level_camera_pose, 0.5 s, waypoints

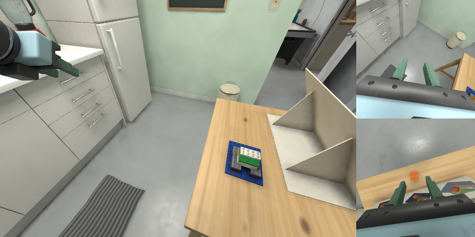R 651 356 280, 33 93 -17, -40 -2 -92, 52. L -290 136 327, -4 67 74, 100 -1 7, 42. Base. Camera 478, 0 67 74, 100 0 0
R663589320533593483460498408052 L428534332496567574600499507042 B500500500

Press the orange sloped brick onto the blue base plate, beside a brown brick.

R666604320524595479439498421052
